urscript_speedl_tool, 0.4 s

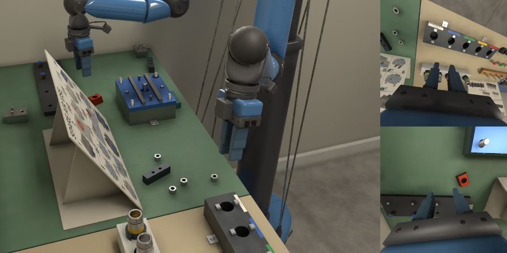R -320 758 1382, 1 100 0, 54 0 -84, 45. L 109 608 777, -9 96 -25, 48 -18 -86, 24. Base. Camera 1711, 2 58 82, 100 -4 0

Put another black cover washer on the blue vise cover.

speedl(in_tool([-0.143, -0.082, 0.058, 0.00, 0.00, 0.00]), a=5) # right
rq_move(132) # right
speedl(in_tool([0.000, 0.000, 0.000, 0.00, 0.00, 0.00]), a=5) # left
rq_move(190) # left
set_base([0.000, 0.000, 0.000])
